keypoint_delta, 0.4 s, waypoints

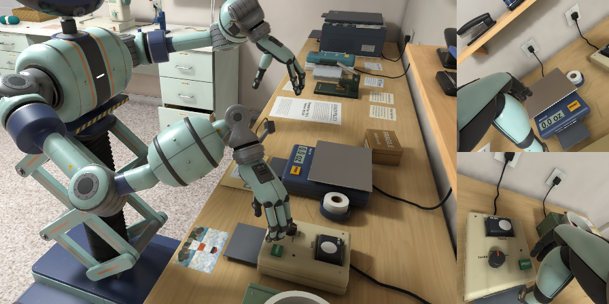R 85 499 541, -1 100 -1, 52 0 -86, 57, tips 15 11 124, 20 83 126, 4 83 125, -12 84 122. L 132 341 896, 0 100 0, -94 0 34, 96, tips 15 12 123, 21 -106 124, 4 -106 125, -13 -107 122. Camera 602, 0 52 85, 100 0 0

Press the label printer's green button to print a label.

R500442501502501496498501503t500501500i500500500m500499500r500500500 L500500500
